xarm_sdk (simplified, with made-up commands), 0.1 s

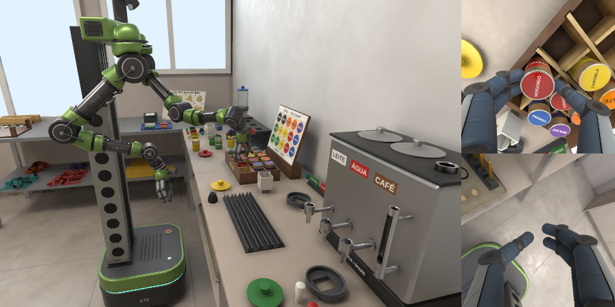R 175 -305 740, 14 -61 -78, -50 -72 48, 12, tips 0 -15 146, 12 14 147, -12 14 147. L 559 -220 880, 0 0 -100, 80 61 0, 40, tips 0 29 145, 12 -28 146, -12 -28 146. Base. Camera 202 -1442 1358, 22 92 -34, 97 -23 0
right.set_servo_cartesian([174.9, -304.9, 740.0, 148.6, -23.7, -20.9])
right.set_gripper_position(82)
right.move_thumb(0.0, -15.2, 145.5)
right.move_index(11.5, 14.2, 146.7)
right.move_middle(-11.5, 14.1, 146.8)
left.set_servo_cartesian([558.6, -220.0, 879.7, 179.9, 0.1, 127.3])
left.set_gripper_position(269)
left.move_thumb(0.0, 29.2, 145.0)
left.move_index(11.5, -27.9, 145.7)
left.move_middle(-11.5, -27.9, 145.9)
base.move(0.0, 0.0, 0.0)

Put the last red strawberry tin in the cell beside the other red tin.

right.set_servo_cartesian([174.7, -305.0, 740.0, 148.6, -23.8, -20.8])
right.set_gripper_position(80)
right.move_thumb(0.0, -14.7, 145.0)
right.move_index(11.5, 13.5, 146.6)
right.move_middle(-11.5, 14.0, 146.9)
left.set_servo_cartesian([558.7, -219.4, 864.4, 179.9, 0.2, 127.3])
left.set_gripper_position(169)
left.move_thumb(0.0, 14.8, 141.5)
left.move_index(11.5, -16.6, 142.5)
left.move_middle(-11.5, -16.5, 142.7)
base.move(0.0, 0.1, 0.0)
